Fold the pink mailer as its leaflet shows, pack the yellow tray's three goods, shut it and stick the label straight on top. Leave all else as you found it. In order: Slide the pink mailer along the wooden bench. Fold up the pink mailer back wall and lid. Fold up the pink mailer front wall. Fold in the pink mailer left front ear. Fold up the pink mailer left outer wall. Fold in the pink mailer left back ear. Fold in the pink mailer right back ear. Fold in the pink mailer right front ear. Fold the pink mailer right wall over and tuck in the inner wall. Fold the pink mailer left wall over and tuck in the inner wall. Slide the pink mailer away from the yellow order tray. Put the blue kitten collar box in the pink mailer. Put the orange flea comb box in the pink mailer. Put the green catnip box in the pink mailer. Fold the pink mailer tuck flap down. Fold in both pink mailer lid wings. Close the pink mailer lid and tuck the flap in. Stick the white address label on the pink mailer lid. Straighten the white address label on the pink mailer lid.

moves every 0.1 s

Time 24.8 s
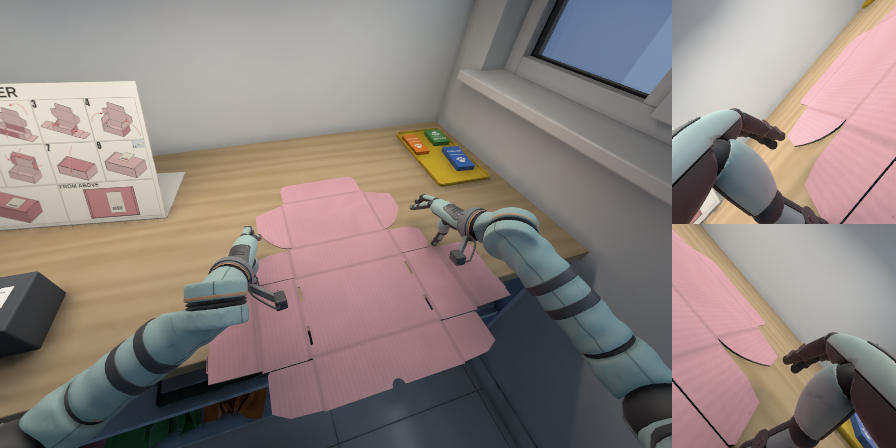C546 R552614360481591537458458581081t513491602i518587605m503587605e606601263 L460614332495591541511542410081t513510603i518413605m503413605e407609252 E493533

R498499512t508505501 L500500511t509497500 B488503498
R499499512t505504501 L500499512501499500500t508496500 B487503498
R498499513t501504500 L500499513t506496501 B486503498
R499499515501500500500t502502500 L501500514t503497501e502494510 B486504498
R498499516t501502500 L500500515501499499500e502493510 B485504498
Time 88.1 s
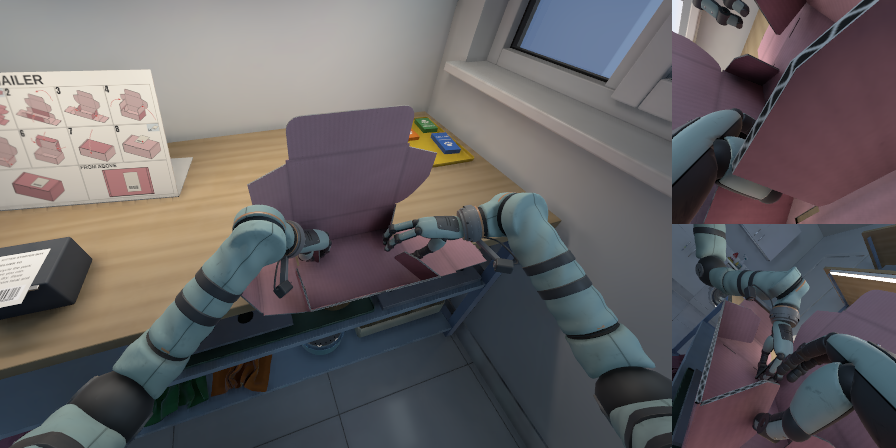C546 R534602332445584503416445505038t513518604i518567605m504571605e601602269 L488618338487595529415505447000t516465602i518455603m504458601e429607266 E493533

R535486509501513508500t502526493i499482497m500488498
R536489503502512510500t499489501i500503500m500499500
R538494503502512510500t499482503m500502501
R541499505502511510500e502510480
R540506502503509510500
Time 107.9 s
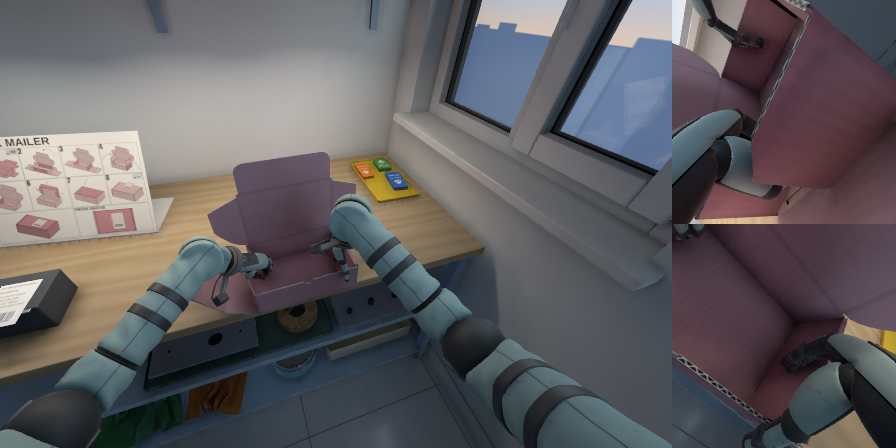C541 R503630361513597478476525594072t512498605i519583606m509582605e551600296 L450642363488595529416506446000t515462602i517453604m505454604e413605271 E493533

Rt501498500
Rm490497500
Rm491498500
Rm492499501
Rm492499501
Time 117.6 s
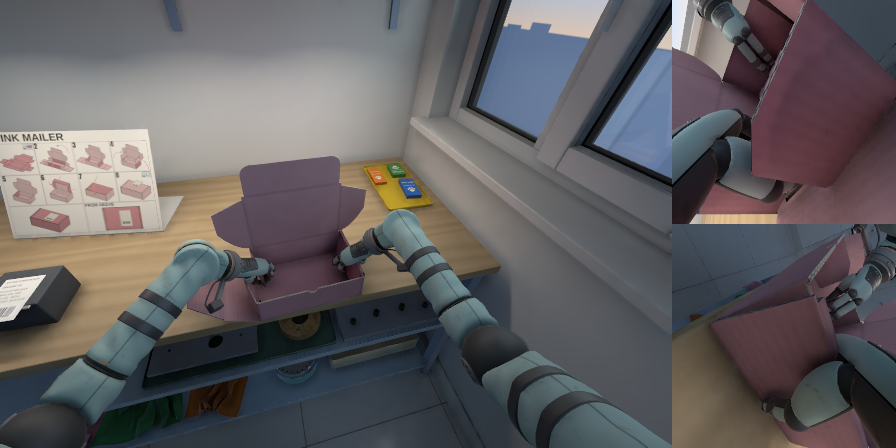C541 R507640369491592539403501474008t514529603i518550604m503551604e559603293 L452640356491595530412506453003t515466602i516450604m505450604e410606266 E493533

Lt500503500m500498500
Lt500505500i500498500m500498500
Lt499510501i500497500m499497500
Lt498513502i501497501m499496501
Lt498513502i501497501
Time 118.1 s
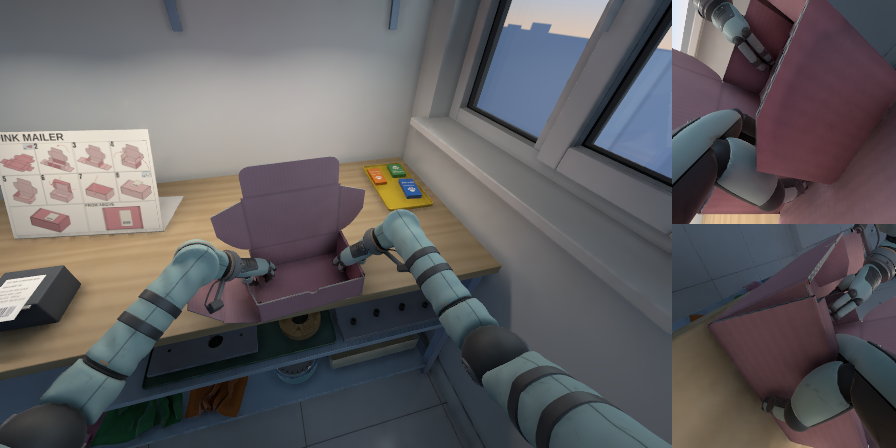C541 R507641369491592539403501474008t514529603i518550604m503551604e559603293 L452640356491595530412506453017t514476603i517446605m504446604e410606266 E493533

L501497499t498511502i501497501m499497501
L500485497
L499472495499500500500t498508501
Rt501530484i498481492m501489496 L500466494497498498500t499503501
L499465494495497497500t500496500
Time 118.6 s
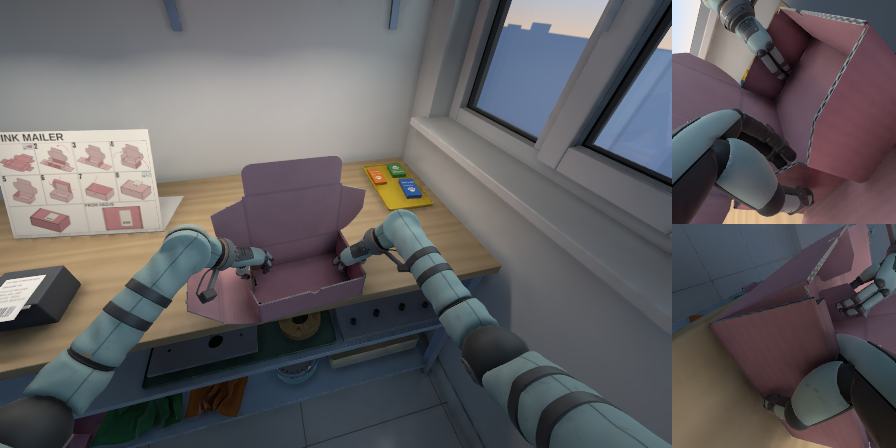C541 R507641369490592539404500474004t513532603i519548604m504550604e559603293 L452628354492596527413507451029t512485605i518444605m504444605e407603267 E493533

L498465494493496495500t501494500
L498467493492496495500t501497499i500497500m500497500
L498479486493501499500
L499493478496506502500t500501500i500497500m500497500
L499499474498508503500t500501500i500497500m500498500
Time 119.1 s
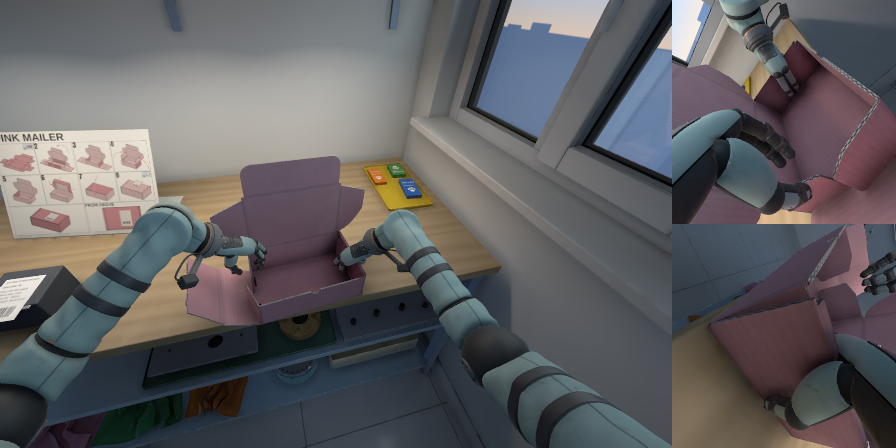C541 R507641369490592539404500474004t513531603i520547604m504549604e559603293 L451618346494598517412503452028t513481604i518441605m504441605e401597268 E493533

Rt503530483m500490495 L499501476498509503500i500501500m499500500e493502492
L500511485498506502500t500495499i500504499m500502499e500507494
L501522494t500497500i500502500m500502500e505511494
L502526499t500495500i500502500e507513494
L501526500t501488497i500507498m500504499e508512494
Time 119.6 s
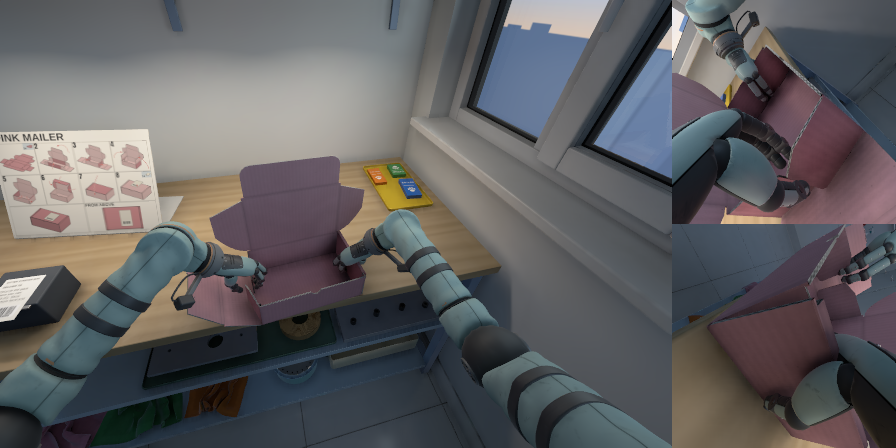C541 R507640369490592539404500474004t513531603i520547604m504549604e559603293 L451627341493599515409500458022t513477604i518443605m503442605e400601264 E493533

L500526499t500499500i500501500m500501500e508512493
L501524499t501493498i500505499m500503499
L503514500t499504502i500498502m500501501
L505504502t500499500i500501500m500501500
L506499503t501488497i500508498m500504499
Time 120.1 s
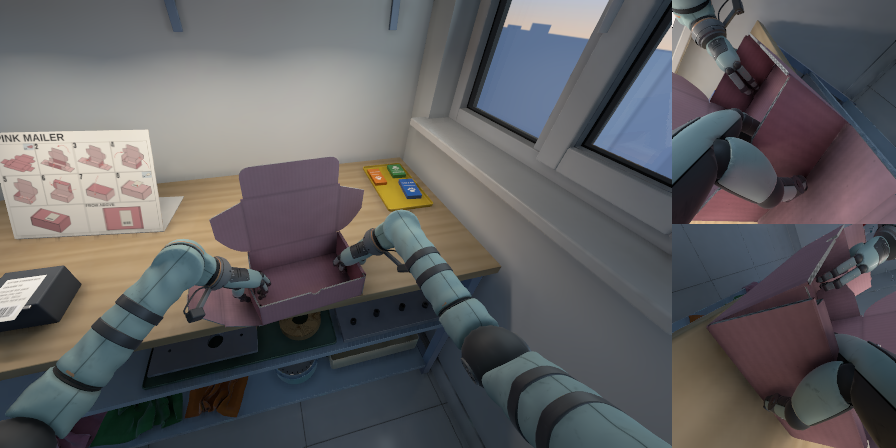C541 R507641369490592539403501474004t513531603i520547604m504549604e559603293 L452636342493599515409500458015t513473604i518446605m503445605e404606262 E493533

L506498503t502481493i499513495m500507497
L506498502t503474488i499517493m500510496
L507499502i499514494m500508497
L507499502t503478488i500517492m500507498
L506498502i500516492
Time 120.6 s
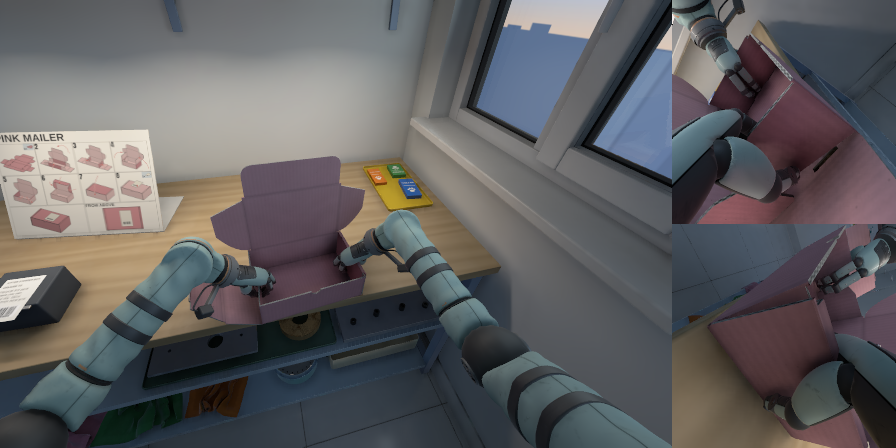C541 R507641369490592539404500474004t513531603i520547604m504549604e559603293 L455636343493599515409500458000t512463601i515454603m503451603e406605264 E493533

Lt505476486i501517492m501509497
Lm501510496
L500499500t505475485i500518491
hold
hold
L501502499
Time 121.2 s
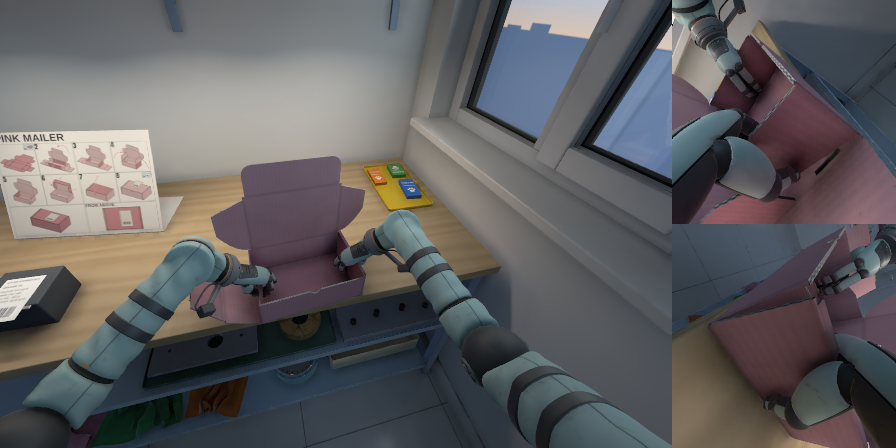C541 R507641369490592539403500474004t513531603i520547604m504549604e559603293 L456636344493599515409500458000t512463602i517455603m503451604e406605265 E493533

L501505499
L500507499
Rt504531483i497484491 L500507499
L501504500
hold
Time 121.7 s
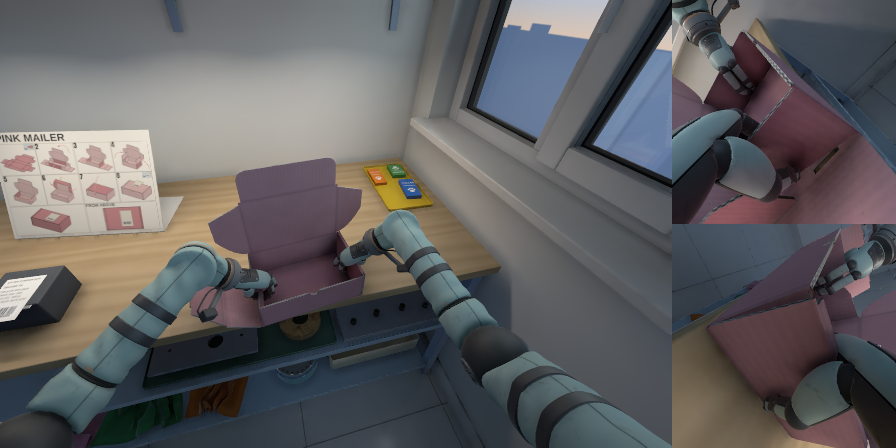C541 R507641370491592539403502474004t513531603i517546604m504548604e559603294 L456639344493599516409501458000t512463602i517455603m503451604e407606264 E493533

Lt506474484m501511495
hold
R501499500t504529485i501487494m500493497
R501498504501496503500t503524489i501491496m500495498
R501498507501494503500t502521491i501493497m500496498
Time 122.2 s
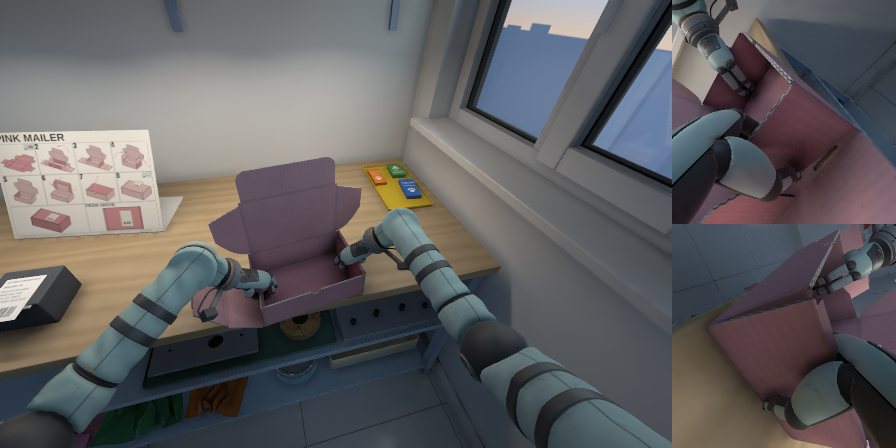C541 R507641371490592539404501471004t513530604i518546604m504548604e558601295 L456640344493599516409500458000t513464602i517455603m505452604e407606264 E493533

R500498505t501517493i499496498m500497498
R500498501500498502500t501512496i499499499m500499499
Ri499499500
Rt500510497i500500501m500499500
hold
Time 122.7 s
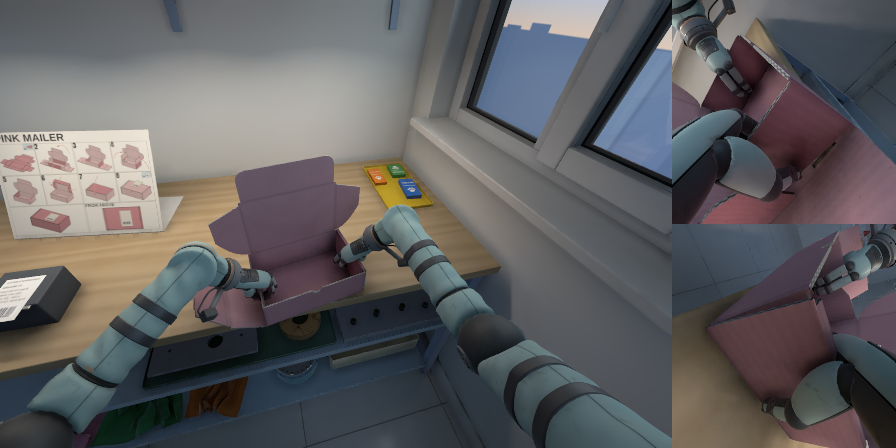C541 R507640372489592538405501469006t513529604i517547604m503549604e557599296 L456640344493599515409500458000t514464602i517455603m505453604e407606264 E493533

hold
R501498497t500510497m500499500
R501498496i500500499
R501498496
hold
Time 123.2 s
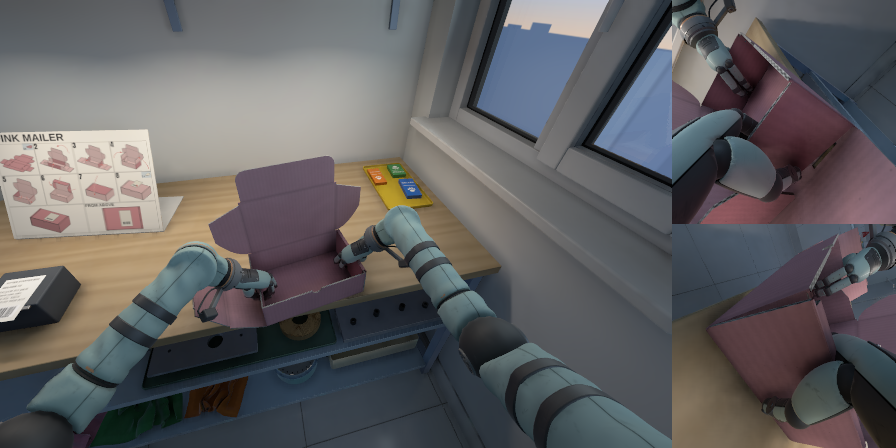C541 R507640371488592538405501469007t513529604i517548604m503549605e558600295 L456640344493599515409500458000t514464602i517455603m505453604e407606264 E493533

hold
Rm500499499
hold
L500501499
L500504499
L500506499
L500506500
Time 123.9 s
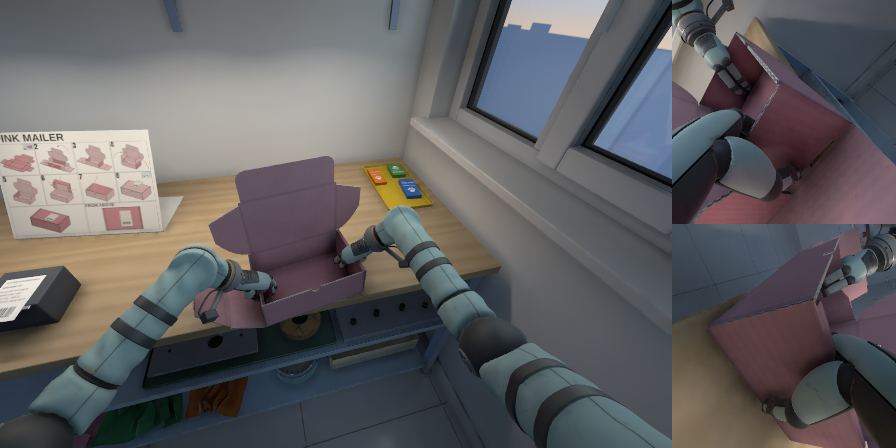C541 R507640371488592538405501469007t513529604i517548604m503549604e558600295 L456641344493599516409501458000t514464602i517455603m505452604e407607263 E493533

L500505499
R500498499 L500504499500500501500
Rt501512496i500499500
Rt501510496
Rt500510497i500500501
hold
R500498500i500499500
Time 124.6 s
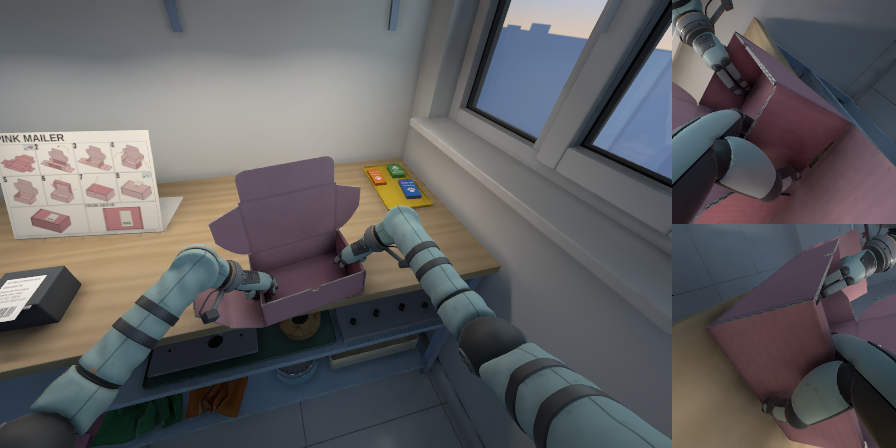C541 R507640371488592538405500469007t513529604i517548605m503549604e557600296 L456641344493599516409501458000t513463602i517455603m505452604e408607264 E493533

R501498502500499501500t500509497i500498499m501500500
R501499504500498501500t500508497 Lt506474484i499517492m499511494
R501502503501498501500t500509496i500497498m500499499
R502506501t500511496i500496498m500498499
R502509500t501512495i500495498m500497499 Lm502509495
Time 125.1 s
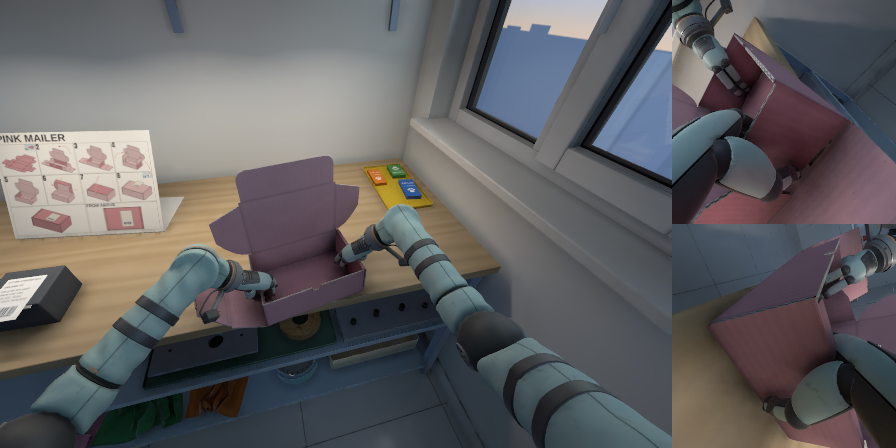C541 R508641373487591539405501468006t513530604i518548604m504550604e557598298 L456641345493598516409501458000t514463602i518454604m502454603e408607265 E493533

R502512501t501514495i500494498
R502515501501499501500t502515495i500493498m500497499
R503518500
R503518500501499502500 Lt505475485i498518491m500510494
hold
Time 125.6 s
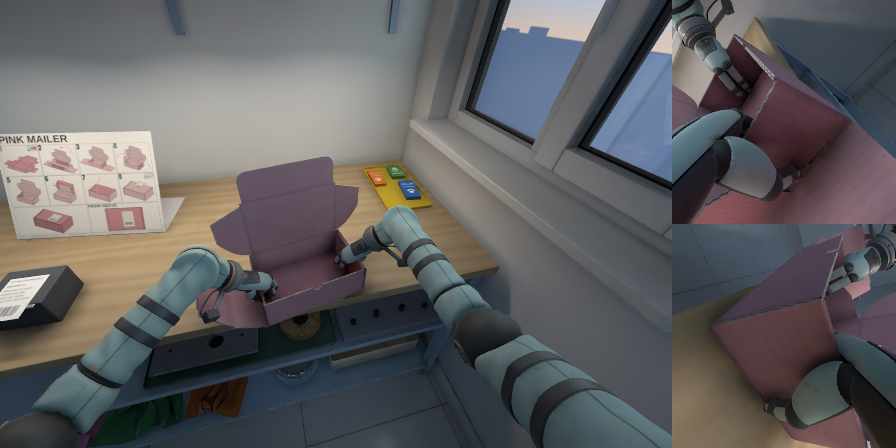C540 R507642374488591539405501468005t512530604i518546604m504549604e556598300 L456642346493598516409501458000t515463602i518454604m504453603e408607266 E493533

R501501502500500500500 L501501503
hold
L501501501500500500500
R501502499
L499501499
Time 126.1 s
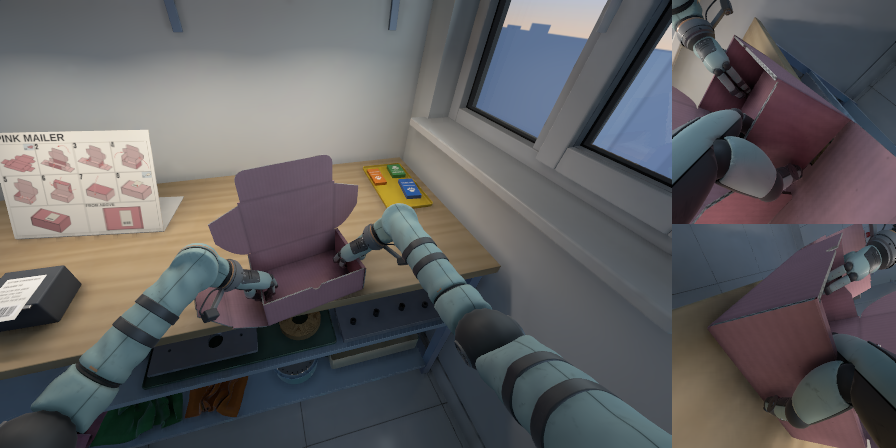C541 R507641373489592539405502468005t512531604i518547604m504549604e556598298 L456641345494599516409501458000t515463602i517454604m504453603e408607264 E493533

hold
hold
R502503496500501501500 L499500501500502501500
R503503491500502502500t503521491i499489495m500494498 L498499502500505501500t503477487i499517491m500509495
R503503489501503502500t503522489i499488494m500493497 L497499503500506500500t502479489i499515492m500508496
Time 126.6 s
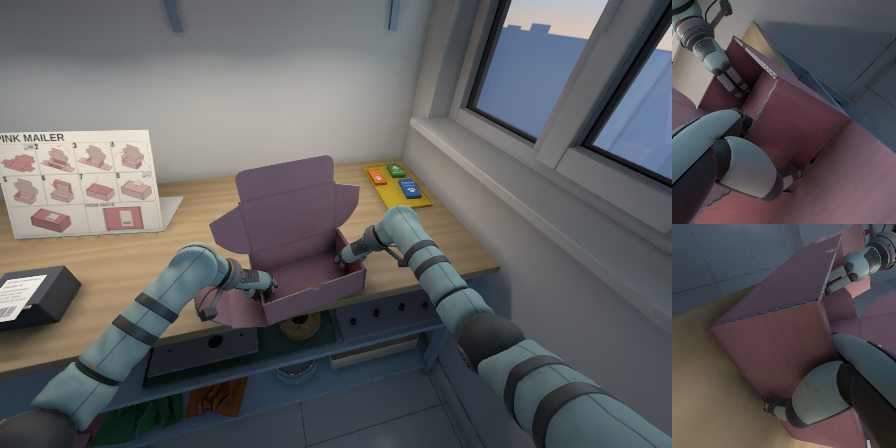C541 R508641372489592539405501470005t512530604i518547604m504549604e557600296 L455641345494599516408500462000t515463602i517454604m504453603e408606265 E493533

R503503488501503502500t504525489i498487494m500492497 L497499503501507500500t502480490i499515493
R502503487501503502500t504525488m500493497 L497498503501507500500i498513494m501506497
R502503487501502502500 L497498502500506500500t501481491
R502503488501502503500t504526488m500495498 L497498502500506501500t500482491m500503498
R502503489502502502500i502489495 L497497503500506501500t499489495i499510496m500502499
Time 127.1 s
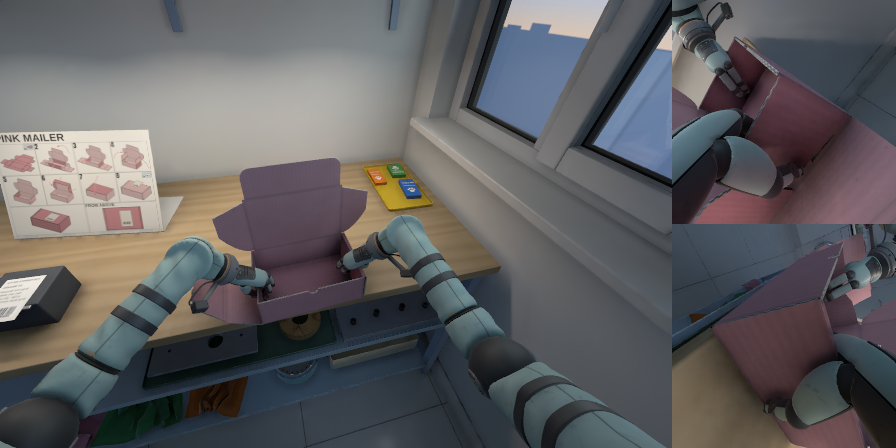C541 R509641366491591540403501477004t511529604i515545603m503547604e562606290 L454640346496599517404501474000t516462602i517453604m504455602e408604267 E493533

R501504491503501500500 L497493501t500496499i500504499m500501500
R500504495503499498500 L497490499t500501500i501500500m501500500
R499504497502499498500 Lt500501500i501499500m500499500
L500497500t499501499
L500498500
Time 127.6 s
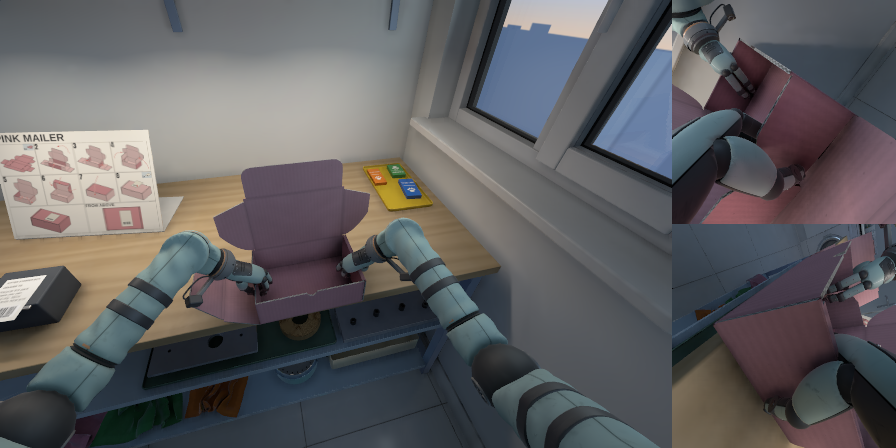C541 R509641365495591541403505478004t511530604i518546604m503547604e562608289 L452638347496599517403500476000t517465603i519451605m503454603e407602269 E493533

Lt500501500i500498500m500498500
Lt500502500i500497500m500498500
Lt500502500
Lt500503500i500499500m500499500
Lt498506501i500498500m500496501
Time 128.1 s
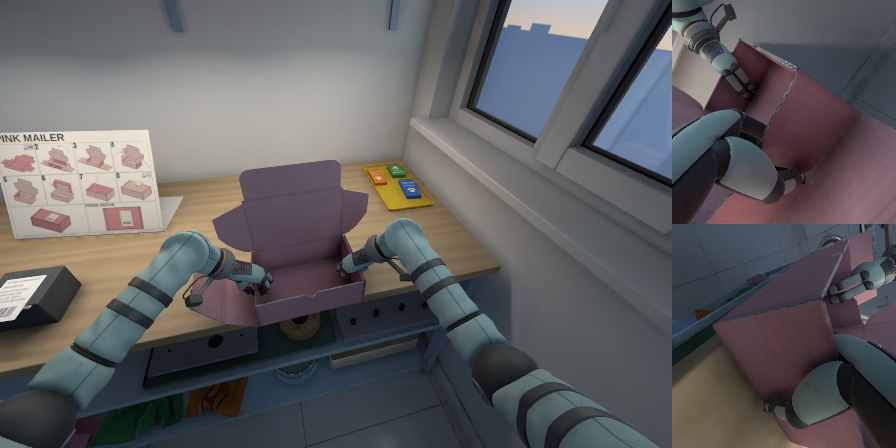C541 R509641365495591542403505478004t511530604i518546604m503547604e562608289 L452638347496599517403500476005t516467602i519448605m503452603e407602269 E493533

Lt497508502i499497500m500493502
Lt497508502i499496500
Lm500495501
L501495499500499500500t499504501m500497501
L501478500500493498500i500499500
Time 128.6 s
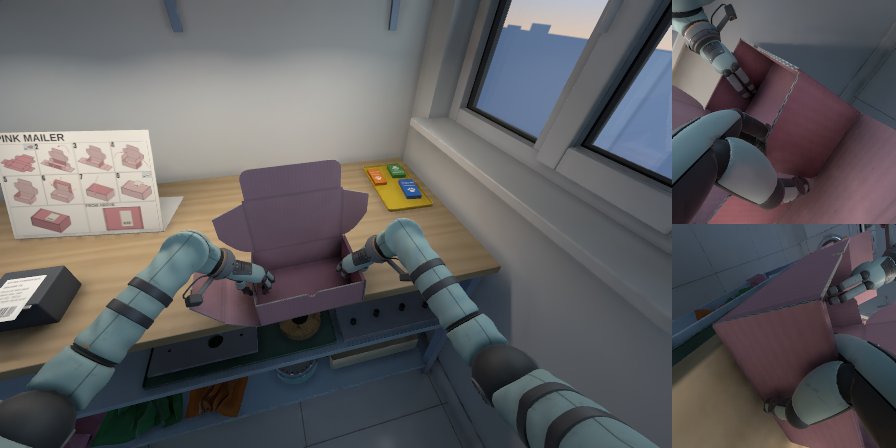C541 R509641365495591542403505478004t511530604i518546604m503547604e562608289 L453637347496599517403501476019t513476604i518444605m503444605e407602269 E493533

L500460500500487496500
L500453499499484495500
L500455498499483494500t500503500i500498501m500498500
L498469491502485491500i500497501m500497500
L496484483504488489500i500498500m500498500
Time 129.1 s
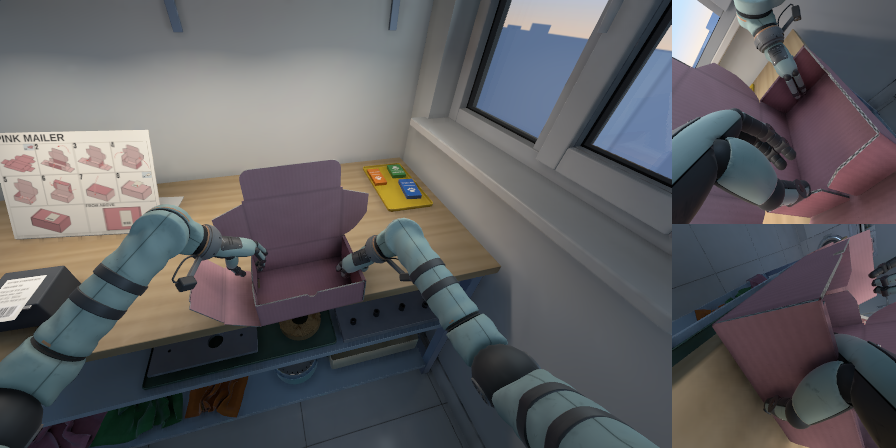C541 R509641365495591542403505478004t511530604i518546604m503547604e562608289 L452617346501599516413509452023t513478605i518443605m503443605e399598266 E493533

L495492479505489488500t500504500i500496500m500496500e491520470
L495493479505489488500t500501500i500499500m500499500e494522468
L496493479505489488500t500505500i500495500m500495500
L497494479505489488500t500502500i500499500m500499500
Rm501494497 L498495479506490489500t500507500i500494500m500494500
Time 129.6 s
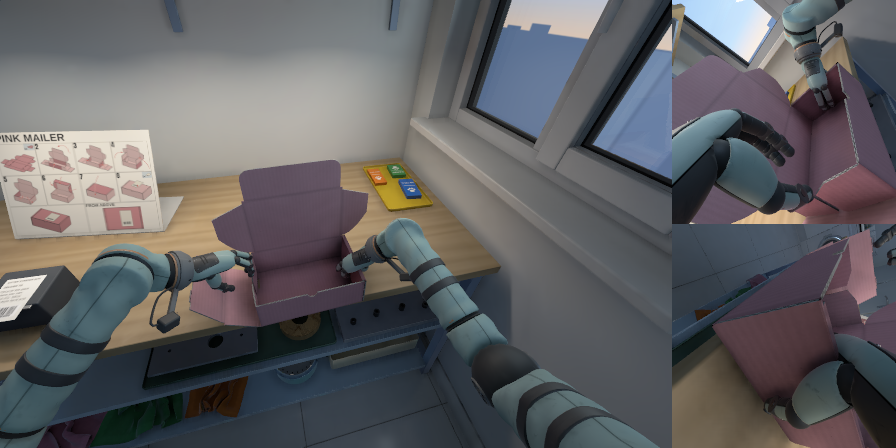C541 R509641365495591541403505478004t511530604i518546604m503547604e563608289 L450613335518594528430533436032t513483605i518438606m503438605e395609248 E493533

L498497479506490489500t500501500i500499500m500499500
L497501480507489489500t500506500i500494500m500494500
L498505480508489491500t500505500i500495500m500495500
L498508481509489492500
L498511482510489493500
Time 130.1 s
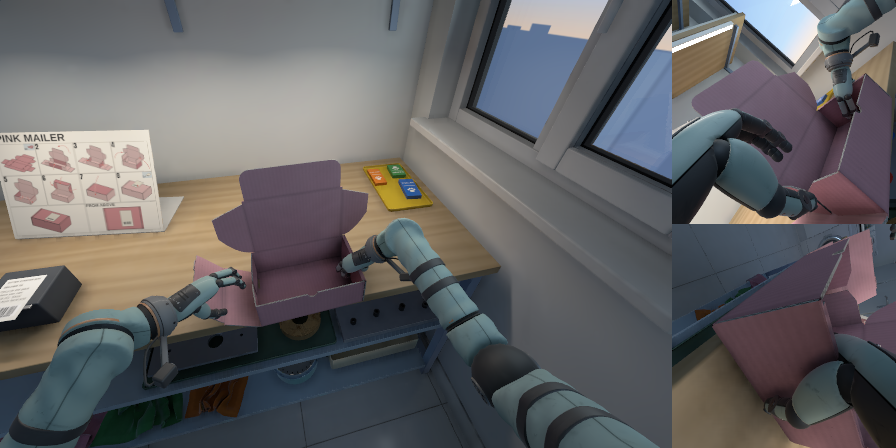C541 R509641365495591542403505478004t511530604i518546604m504547604e562608289 L449614324529583548455556430046t513490605i518432606m503431606e403621226 E493533

L498515483510489494500e535518453
L498517484511489494500e536514454
L497519484512488495500e531508456
L497519485511488495500e525503460
L498518485511489495500e518498465
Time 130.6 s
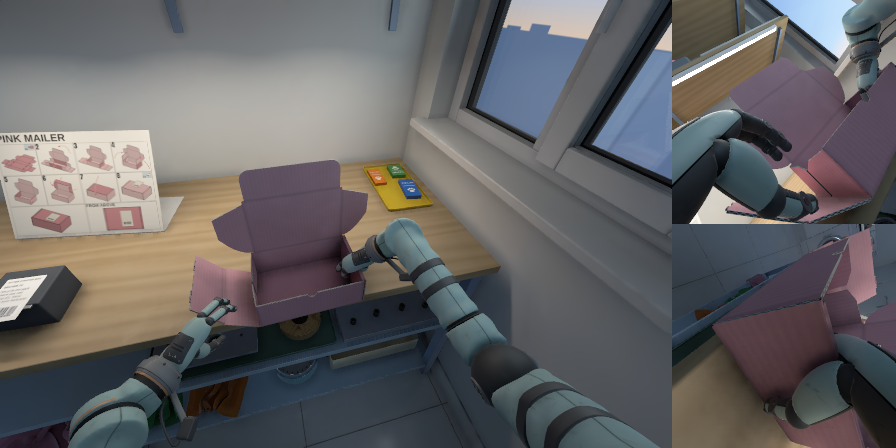C541 R509641365495591542403505478004t512530604i518546604m504547604e562608289 L447623316524567570477574437047t513491605i518431606m503431606e420627201 E493533

L498517486511490495500
L499510491507493497500
hold
L500499500
hold
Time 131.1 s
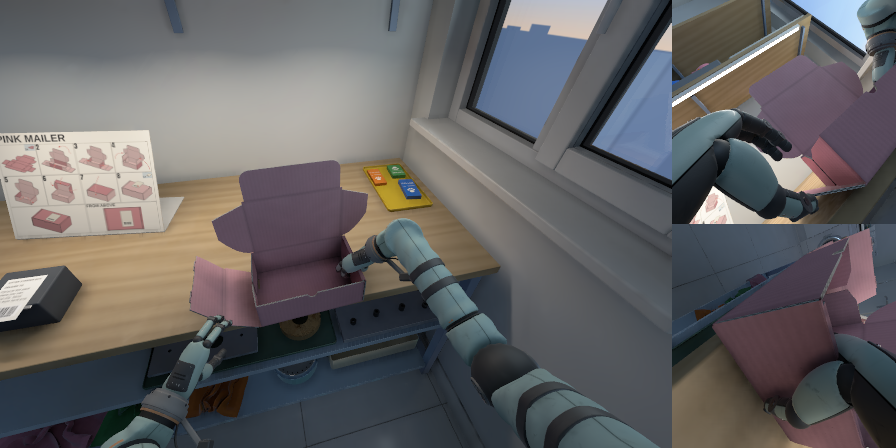C541 R509641365495591542403505478004t512530604i518546604m504547604e562608289 L446628312519559579487581443047t513491605i518431606m503431606e423626193 E493533

L500501500
L497514498504496499500
L493529496508491498500
L491536495509489498500
L491534497508490499500
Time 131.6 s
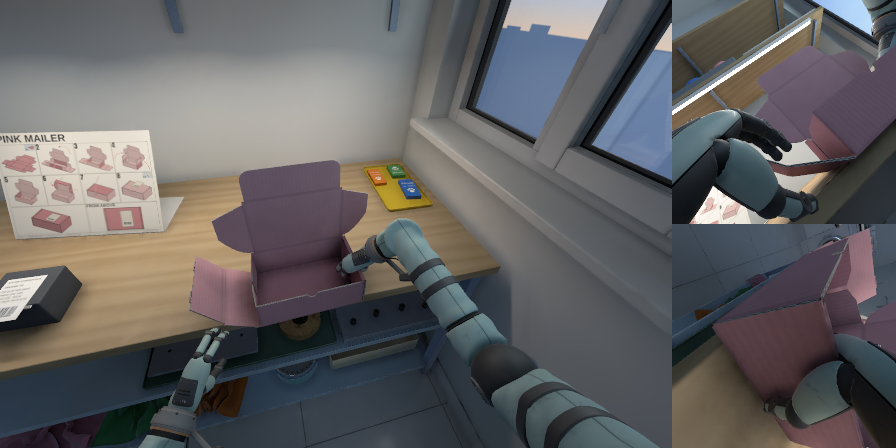C541 R509641366495591542403505478004t512530604i518546604m504547604e562608289 L443639311511551586494586450047t513491605i518431606m503431606e419625193 E493533

L493520510
L495506524501498500500
L496501529
L497498528500500500500
L501490519499503500500
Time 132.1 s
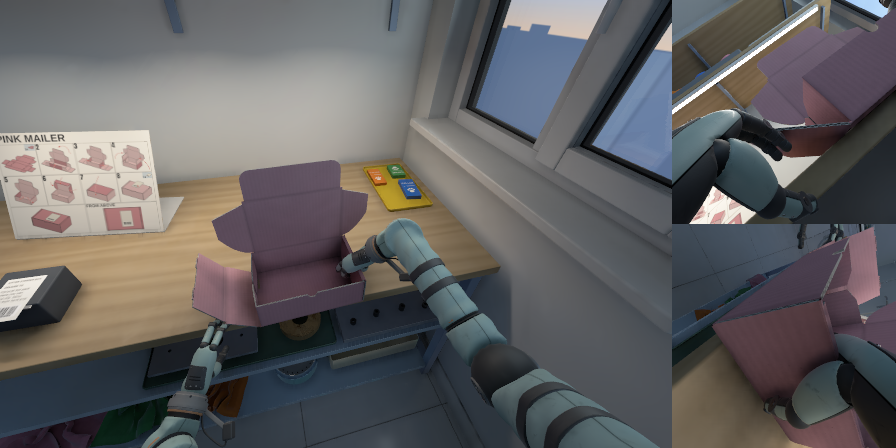C541 R509641365495591542403505478004t512530604i518546604m504547604e562608289 L440645323507547588497588453047t513491605i518431606m503431606e419628205 E493533

L506482509498506501500
L505480505497510501500
L501483505496514501500
L499485505495516502500
L499485505495517502500
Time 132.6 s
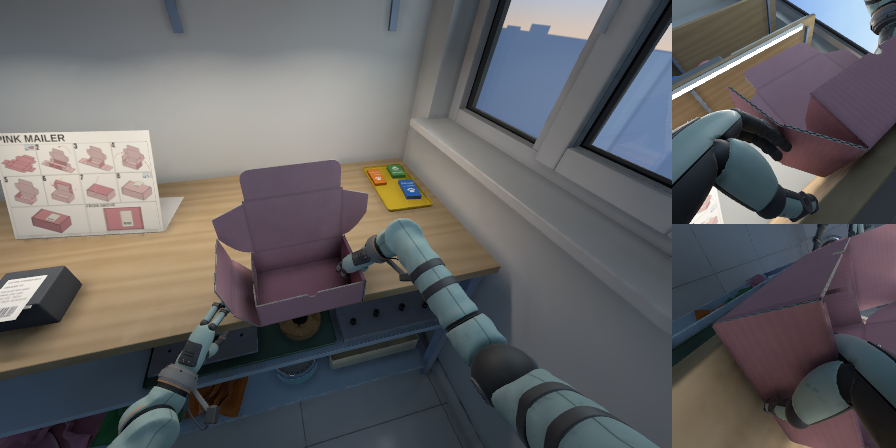C541 R509641365495591542403504478004t512530604i518546604m504547604e562608289 L441636327524553582485585450047t513491605i518431606m503431606e404622211 E493533

L500484505495517502500
L500484506495516502500i500499500
L502485507495516502500
L503485509496517502500i500497500
R500504498501500500500 L504485511497517501500i500496499
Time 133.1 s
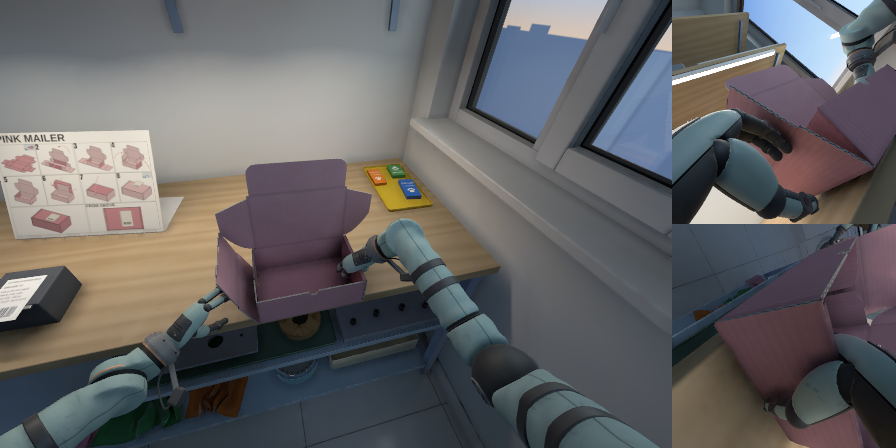C541 R509641365494591542403504478004t512531604i518547604m504548604e563608289 L442629330545561566466580450046t513491605i518434606m503431606e378598231 E493533

L505485513497517501500i500495499
L508485514498517502500i500493500
L509485513499516502500i500492500
L507490508499510501500
Li500493500
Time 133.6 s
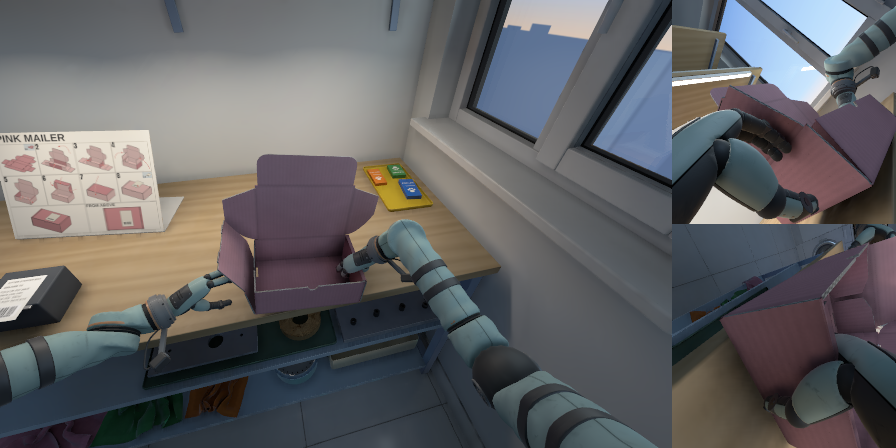C541 R509641365492590542403502477004t513531604i518548604m504548604e563608288 L445623336559564550452577458047t513491605i517433605m503431605e375578251 E493533

Li501492500
L504498500500501500500
Li501492500
hold
L503500499501499500500i501491500
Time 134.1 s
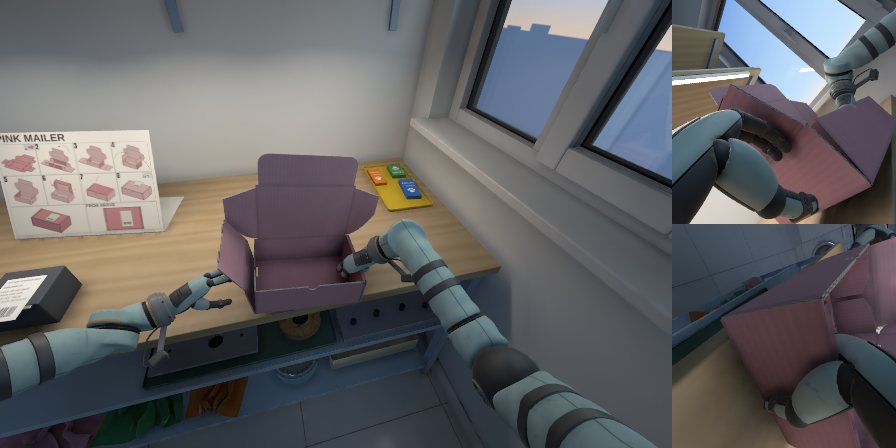C541 R509641365491590542403501477004t513531604i518548604m504548604e563608288 L445622336559564549451577458047t513491605i517432605m503431605e375577252 E493533

L497506496501493499500
L491512493502487498500i501491500
L489516490503484498500
L490517490503483498500i501497500e506537466
L492518490503483498500i501500500e512540465
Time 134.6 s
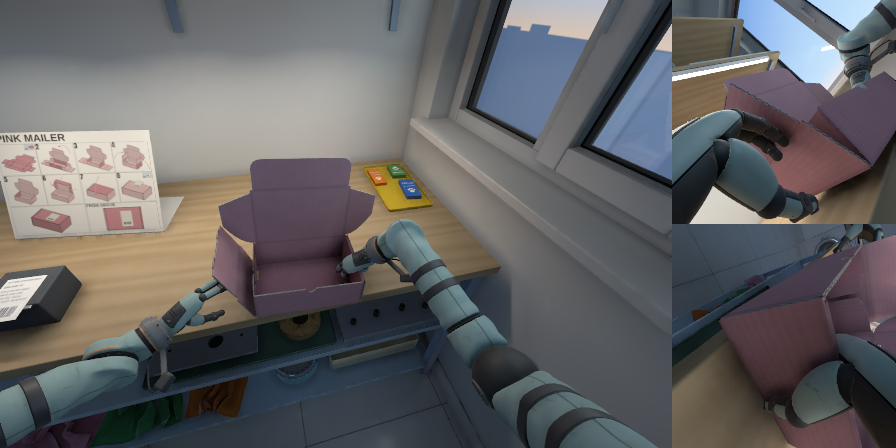C541 R509641365494590542403503478004t513531604i518547604m504548604e563608289 L439629333548560563464580451051t513491605i518423605m503431605e376591238 E493533

R502504499 L495520490504484498500i500502500e520544463
L495520490505484498500i499504500
Rt501524489m500493497 L496518490504484498500i499505500
L498511493502490499500i499505500
hold
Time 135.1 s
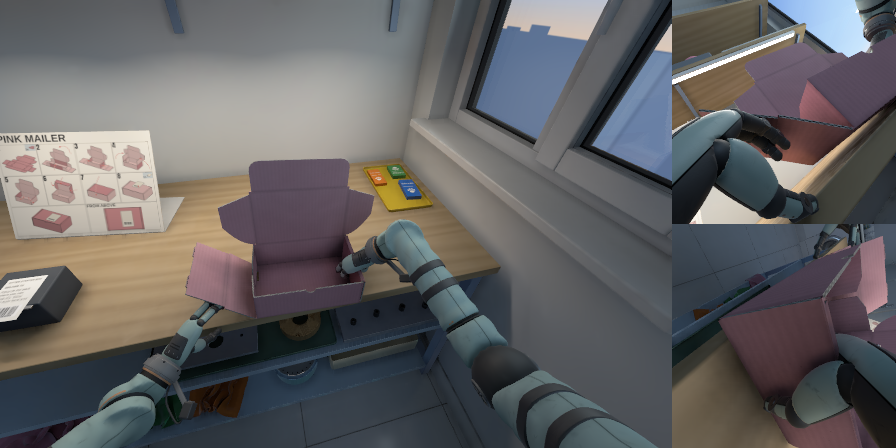C541 R509641365494590542403504478004t512531604i518547604m504548604e563608289 L436639329532555577480584449049t513491605i518428605m503431605e387610221 E493533

hold
hold
L501499500
hold
R502504498 L502498499
R503504496 L502498497 B503500500
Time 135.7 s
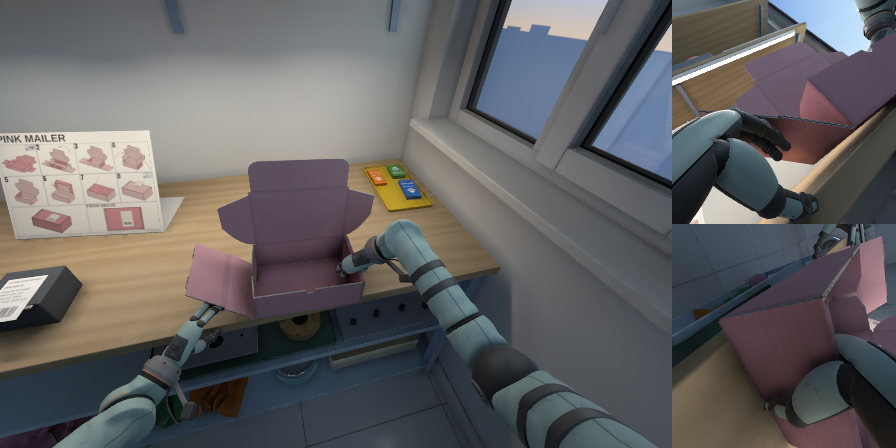C541 R509641365495590542402504478004t512531604i518547604m504548604e563608289 L436639328531555578480584449048t513491605i517430605m503431605e388611221 E493533

R504504493 L502499494 B506501500
R504504490 L503499492 B509501500
R504504488 L503499489 B511501500
R505504487 L504499488 B513501500
R505504486 L504499487 B513501500
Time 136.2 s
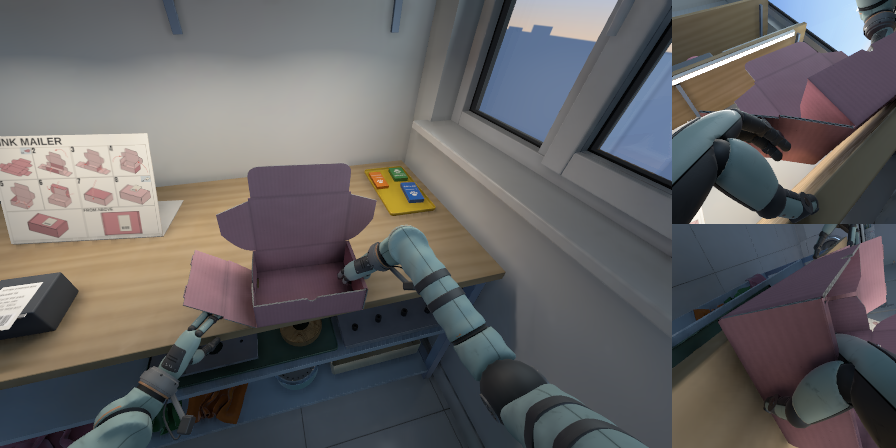C541 R510641360495590542403504478004t512531604i518547604m504547604e566611285 L437639323531555578480584449048t513491605i517430605m503431605e388611216 E493533

R505504486 L504499486 B514501500
R505504486 L504498486 B514501500
R505504487 L504498488 B513501500
R505504489 L503499490 B511501500
R504504491 L503499492 B508501500
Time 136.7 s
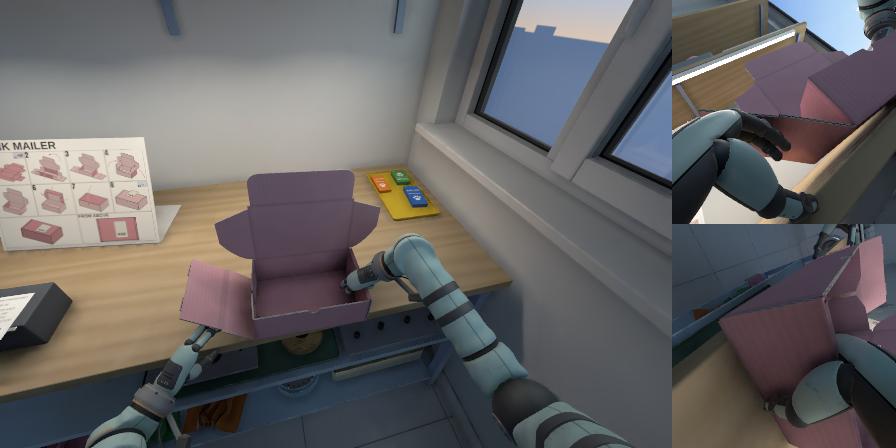C541 R512641353494591542402504478004t512531604i518547604m504547604e569615280 L438639317531555578480584449048t513491605i517430605m503431605e388611210 E493533

R503504494 L503499494 B506500500
R503504496
hold
hold
R501498500500500500500
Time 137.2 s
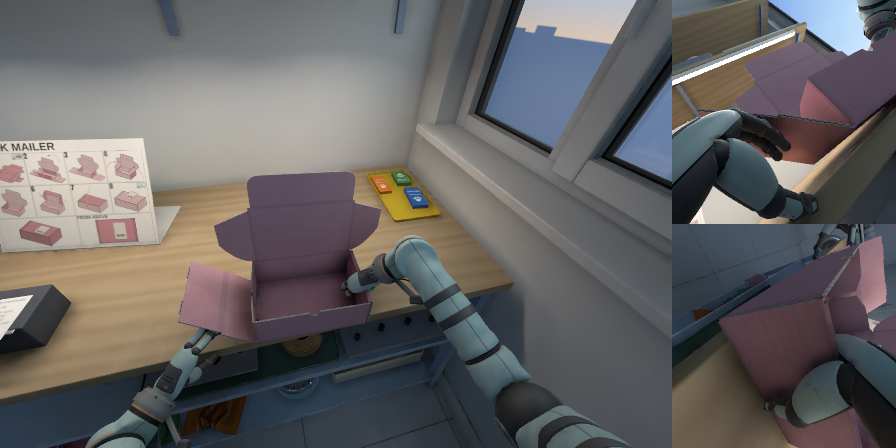C541 R512641352495591542402504478004t512531604i518547604m504547604e570616279 L439639315531555578480584449048t513491605i517430605m503431605e388611209 E493533

R501495500t500520491i499492497m500495497
R501493499t500514494i499495498m500496498
R501494498t501505498i500498499m500498499
Rt501499500i500501500m500499500
Rt501499500i500502500m500501500
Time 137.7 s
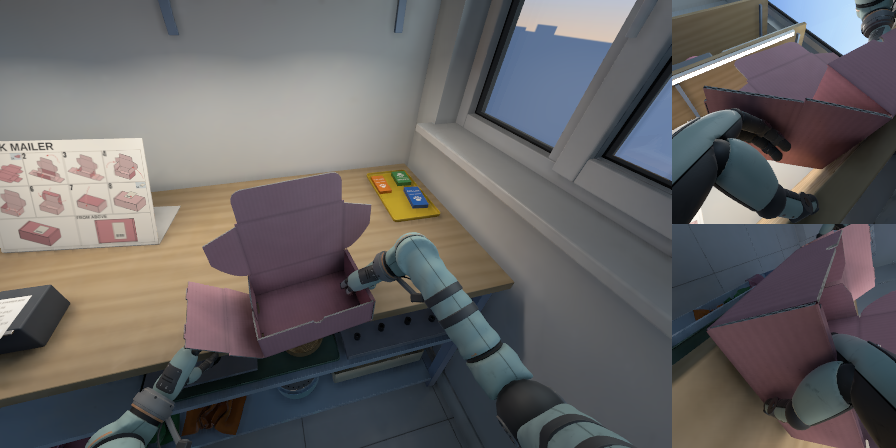C541 R512639351495591542403504478007t511529604i518548604m504549605e571615279 L438639315531555578480584449048t513491605i517430605m503431605e388611208 E493533

Rt501499500i500503500
Rt501499500i500503500m500502500
Rt500498500
Ri500499500m500501499
Rt500496499i500501500m500503499
